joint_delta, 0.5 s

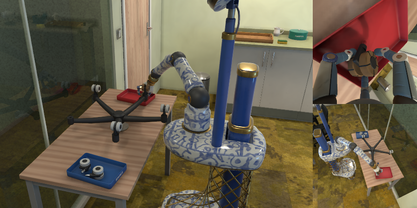R joints 60 65 13 65 8 24 7, 531 -529 36, 46 -22 -86, 24 -90 36, 48, tips 0 -31 146, 29 17 145, -27 16 146. Torso joints 521. Base. Camera -90 1414 967, 23 -87 -44, -97 -26 1

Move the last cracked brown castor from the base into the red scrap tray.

R502479500516501505502534t500482500i513507501m485508501 B500500500
